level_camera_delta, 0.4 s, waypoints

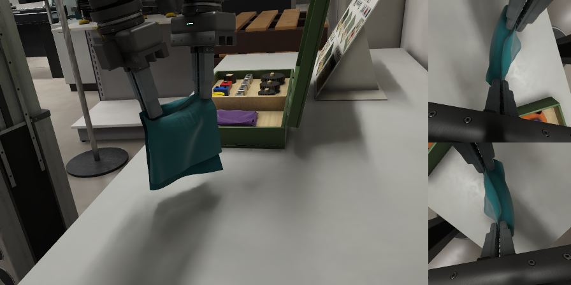R -110 178 534, 16 99 2, 68 -10 -73, 4. L -34 178 603, -8 98 -20, -68 9 73, 3. Base. Camera 356, -4 41 91, 100 9 0

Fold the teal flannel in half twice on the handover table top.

R506457493500499501496 L504457495501498500499 B500500500
